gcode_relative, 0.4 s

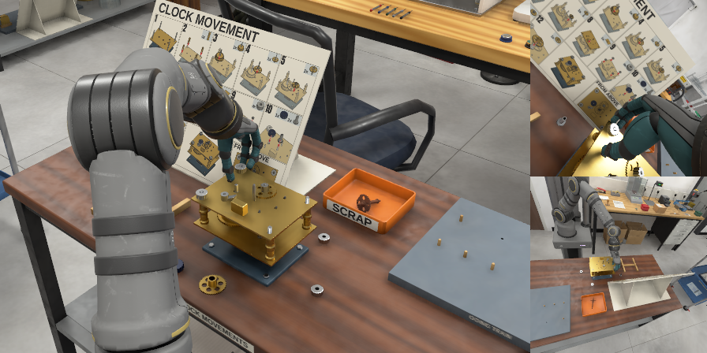R 503 288 117, -1 -1 -100, 100 3 -1, 32, tips 9 11 105, 20 56 105, 6 57 105. Base. Camera -143 -296 702, 63 52 -57, 63 -78 -1

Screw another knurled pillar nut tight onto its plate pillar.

G91 G1 X0.1 Y-0.4 Z0.5 A-0.2 B-0.1 C16.7 S19.4
M100 (thumb) 5.3 18.6 0.1
M100 (index) -0.2 -0.8 0.1
M100 (middle) 0.5 -5.4 -0.4
